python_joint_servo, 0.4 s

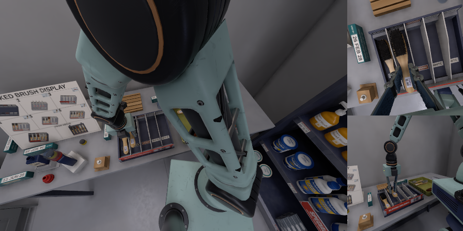R joints -65 25 4 123 -17 26 61, 220 386 103, 14 7 -99, 38 -93 -1, 21. Torso joints 393. Base. Camera -12 142 695, 53 6 -85, 11 -99 0
arm.servo_j([-1.129, 0.440, 0.061, 2.149, -0.304, 0.455, 1.063])
arm.gripper.move(0.021)
torso.move(0.393)
base.move(0.000, 0.000, 0.000)

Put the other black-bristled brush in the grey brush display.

arm.servo_j([-1.159, 0.505, 0.031, 2.153, -0.331, 0.394, 1.099])
arm.gripper.move(0.014)
